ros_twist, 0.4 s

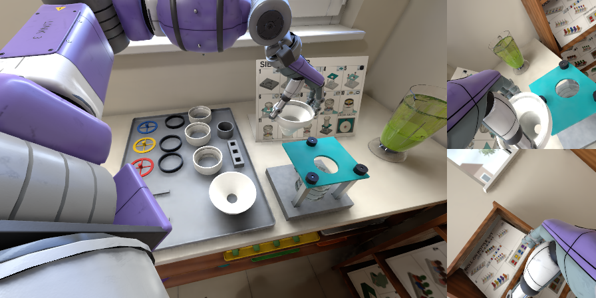R 264 -315 94, 98 21 0, 21 -98 0, 96, tips 15 -12 123, 21 106 124, 4 106 125, -13 107 122. L 524 229 244, 0 0 -100, -88 47 0, 96, tips 15 12 123, 21 -98 125, 4 -100 125, -12 -96 122. Base. Head 50 46. Camera 148 61 499, 45 53 -72, 76 -65 0

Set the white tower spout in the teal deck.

right_twist: {linear: {x: 0.000, y: 0.000, z: 0.000}, angular: {x: 0.00, y: 0.00, z: 0.00}}
right_gripper: {position: 0.096}
right_thumb: {thumb_x: 0.000, thumb_y: 0.000, thumb_z: 0.000}
right_index: {index_x: 0.000, index_y: 0.000, index_z: 0.000}
right_middle: {middle_x: 0.000, middle_y: 0.000, middle_z: 0.000}
right_ring: {ring_x: 0.000, ring_y: 0.000, ring_z: 0.000}
left_twist: {linear: {x: 0.007, y: -0.235, z: 0.005}, angular: {x: 0.00, y: 0.00, z: 0.00}}
left_gripper: {position: 0.081}
left_thumb: {thumb_x: 0.000, thumb_y: 0.000, thumb_z: 0.000}
left_index: {index_x: 0.000, index_y: 0.000, index_z: 0.000}
left_middle: {middle_x: 0.000, middle_y: 0.000, middle_z: 0.000}
left_ring: {ring_x: 0.000, ring_y: 0.000, ring_z: 0.000}
cmd_vel: {linear: {x: 0.000, y: 0.000}, angular: {z: 0.000}}
head: {pan: 0.00, tilt: 0.00}
